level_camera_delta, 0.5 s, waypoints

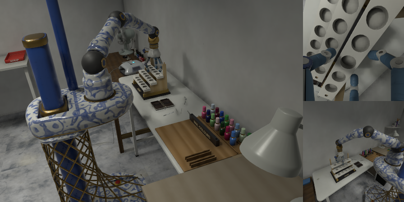R -34 640 1702, -4 100 -2, 94 5 33, 69, tips 0 -47 147, 34 21 146, -34 22 146. Base. Camera 778, -4 46 89, 100 9 0

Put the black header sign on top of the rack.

R496485499501501500504t500503500i504501501m496501501
